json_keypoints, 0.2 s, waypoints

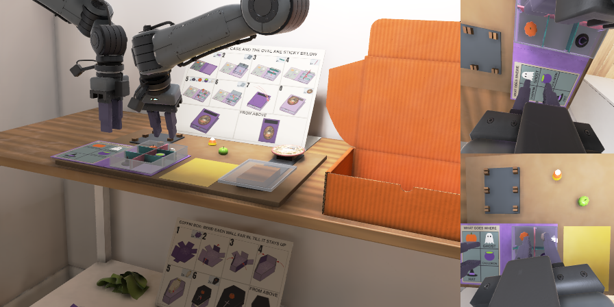R 230 79 80, 40 7 -91, 18 -98 0, 28. L 204 218 80, 0 0 -100, -100 -1 0, 29. Base. Camera -810 -559 376, 88 39 -28, 42 -91 3
{"right": {"points": [181.8, 70.8, 189.2, 225.6, 103.0, 79.6, 234.2, 55.9, 79.7]}, "left": {"points": [204.2, 218.6, 199.8, 179.6, 218.1, 79.8, 228.6, 218.6, 79.8]}, "base": [0.0, 0.0, 0.000]}

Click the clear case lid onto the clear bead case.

{"right": {"points": [182.5, 9.9, 190.9, 212.0, 47.8, 78.4, 230.2, 3.6, 78.4]}, "left": {"points": [199.5, 165.3, 198.4, 174.9, 165.1, 78.4, 223.9, 165.5, 78.4]}}
